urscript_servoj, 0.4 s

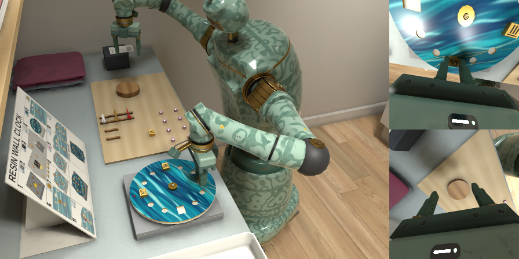R joints 145 62 -102 108 -115 129 -66, 502 -321 163, 1 0 -100, -92 40 -1, 80. L joints 147 87 -113 127 144 -125 84, 417 389 66, -1 0 -100, 0 -100 0, 25. Torso joints 128. Base. Camera 675 1110 820, -25 -76 -60, -95 31 1
servoj([2.5298, 1.0819, -1.7748, 1.8803, -2.0153, 2.2488, -1.1566]) # right
rq_move(70) # right
servoj([2.5705, 1.5158, -1.9734, 2.2171, 2.5177, -2.1825, 1.4720]) # left
rq_move(198) # left
set_torso([0.128])
set_base([0.000, 0.000, 0.0000])

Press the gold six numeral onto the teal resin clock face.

servoj([2.5672, 1.5181, -1.9731, 2.2133, 2.5138, -2.1728, 1.4608]) # left
rq_move(166) # left
set_base([0.000, 0.000, -0.0002])
